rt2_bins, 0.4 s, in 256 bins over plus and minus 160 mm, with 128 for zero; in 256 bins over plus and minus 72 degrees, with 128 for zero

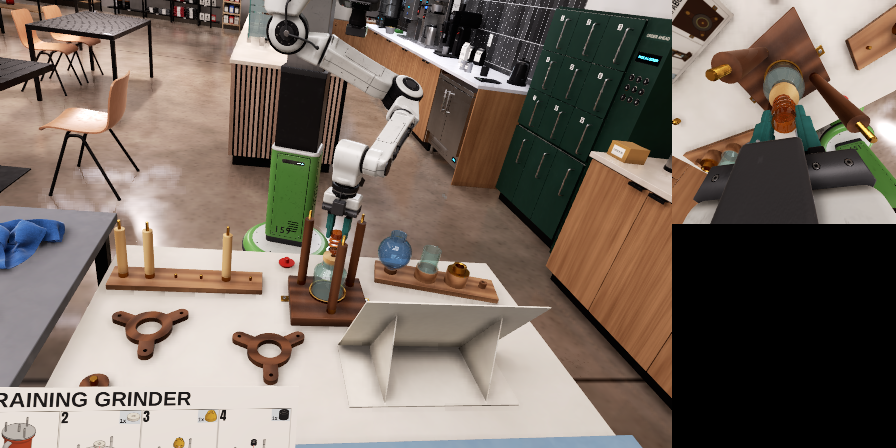R 611 239 226, 0 0 -100, -19 -98 0, 32. Base. Camera 1677 271 818, -88 -3 -47, -11 98 15

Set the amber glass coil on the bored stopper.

0 128 128 119 128 128 128 255 128 128 128
